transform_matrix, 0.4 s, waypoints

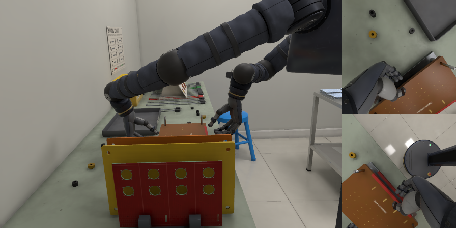R 349 149 96, 57 56 -60, -32 -52 -79, 21, tips 15 29 124, 21 65 125, 4 65 125, -13 66 122, -28 67 109. L 532 291 68, -65 -58 -49, -47 -21 86, 23, tips 15 -29 124, 21 -65 126, 4 -68 126, -13 -66 122, -27 -68 109. Base. Camera -166 980 448, 63 -72 -29, -76 -65 -5
right matrix: 0.753 -0.323 0.573 0.349 -0.648 -0.517 0.559 0.149 0.115 -0.793 -0.599 0.096; gripper: 0.021; thumb: 0.015 0.029 0.124; index: 0.021 0.065 0.125; middle: 0.004 0.065 0.125; ring: -0.013 0.066 0.122; little: -0.028 0.067 0.109
left matrix: 0.601 -0.465 -0.650 0.532 -0.788 -0.211 -0.578 0.291 0.132 0.860 -0.493 0.068; gripper: 0.023; thumb: 0.015 -0.029 0.124; index: 0.021 -0.065 0.126; middle: 0.004 -0.068 0.126; ring: -0.013 -0.066 0.122; little: -0.027 -0.068 0.109
base: 0.000 0.000 0.000

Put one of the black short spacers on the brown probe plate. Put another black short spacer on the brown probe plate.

right matrix: 0.752 -0.325 0.574 0.349 -0.649 -0.518 0.557 0.150 0.117 -0.791 -0.600 0.097; ring: -0.013 0.066 0.121; little: -0.028 0.066 0.109
left matrix: 0.601 -0.467 -0.649 0.536 -0.788 -0.212 -0.577 0.294 0.132 0.859 -0.495 0.098; gripper: 0.021; thumb: 0.015 -0.029 0.125; middle: 0.004 -0.065 0.126; ring: -0.013 -0.066 0.121
